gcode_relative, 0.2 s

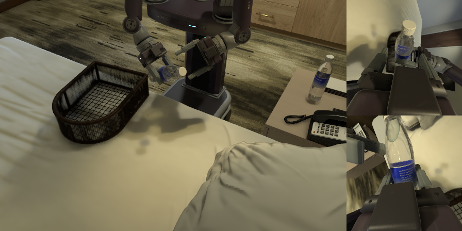R 498 155 239, 10 72 -68, 95 -28 -15, 58. L 468 214 294, 71 -59 -39, -3 -58 81, 87. Camera 1276 675 912, -62 -39 -68, -53 85 -1

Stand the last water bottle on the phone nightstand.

T1 G91 G1 X0.0 Y0.0 Z0.0 A0.0 B0.0 C0.0 S48.4
T2 G91 G1 X10.9 Y-9.6 Z-5.1
